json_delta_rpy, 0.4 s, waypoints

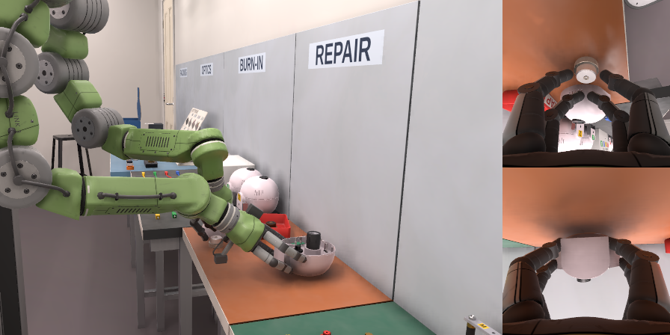R 513 -134 41, 82 1 -57, -2 100 0, 50, tips 18 -35 146, 18 31 146, -18 58 149, -18 -52 147. L 401 68 34, 16 38 -91, -92 39 0, 37, tips 19 26 147, 18 -26 147, -18 -10 147, -18 9 146. Base. Camera 191 -974 402, 27 94 -19, 96 -27 2

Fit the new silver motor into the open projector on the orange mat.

{"right": {"position": {"x": -0.3, "y": -0.1, "z": 0.1}, "rotation": {"roll": -0.1, "pitch": 0.3, "yaw": 0.0}, "grip": 0.28, "thumb": {"thumb_x": 0.6, "thumb_y": 17.5, "thumb_z": -4.2}, "index": {"index_x": -4.0, "index_y": -33.5, "index_z": -13.0}, "middle": {"middle_x": -4.5, "middle_y": -45.0, "middle_z": -3.0}, "ring": {"ring_x": -4.0, "ring_y": 49.9, "ring_z": -9.0}}, "left": {"position": {"x": -0.1, "y": 0.2, "z": 1.0}, "rotation": {"roll": 0.6, "pitch": 0.3, "yaw": -0.1}, "grip": 0.17, "thumb": {"thumb_x": 0.0, "thumb_y": -9.3, "thumb_z": 0.0}, "index": {"index_x": 0.0, "index_y": 7.2, "index_z": 0.0}, "middle": {"middle_x": 0.0, "middle_y": 6.0, "middle_z": 0.0}, "ring": {"ring_x": 0.0, "ring_y": -5.4, "ring_z": 0.1}}, "base": {"forward": 0.0, "left": -0.5, "turn_left": 0.0}}
